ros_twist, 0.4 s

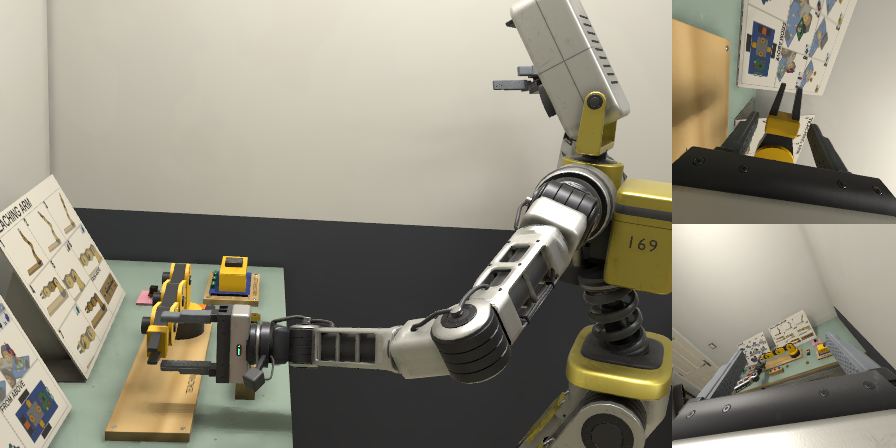R 271 -296 526, 76 64 -7, 59 -74 -31, 110. L 549 527 120, 87 49 -1, 1 0 100, 68. Base. Camera -104 1375 582, 41 -88 -24, -90 -43 7

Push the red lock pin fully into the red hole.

right_twist: {linear: {x: 0.000, y: 0.000, z: 0.000}, angular: {x: 0.00, y: 0.00, z: 0.00}}
right_gripper: {position: 0.110}
left_twist: {linear: {x: -0.085, y: -0.092, z: 0.007}, angular: {x: 0.22, y: 0.86, z: 0.28}}
left_gripper: {position: 0.063}
cmd_vel: {linear: {x: 0.000, y: 0.000}, angular: {z: 0.000}}
